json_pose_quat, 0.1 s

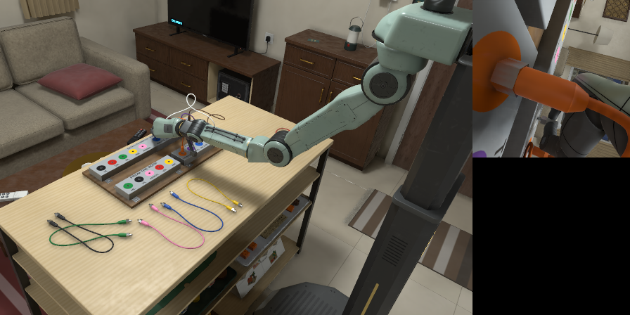R 889 59 71, 69 -58 -42, 65 76 3, 0, tips 24 42 129, 25 66 131, 8 54 76, -13 52 68. Base. Camera -179 964 931, 49 -65 -58, -76 -64 9
{"arm": {"position": [0.889, 0.059, 0.071], "rotation": [0.507, 0.301, 0.788, -0.177], "gripper": 0.000, "thumb": [0.024, 0.042, 0.129], "index": [0.025, 0.066, 0.131], "middle": [0.008, 0.054, 0.076], "ring": [-0.013, 0.052, 0.068]}, "base": [0.000, 0.000, 0.000]}

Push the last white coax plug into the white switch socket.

{"arm": {"position": [0.887, 0.058, 0.064], "rotation": [0.506, 0.301, 0.788, -0.178], "thumb": [0.026, 0.060, 0.120], "index": [0.028, 0.049, 0.120]}}
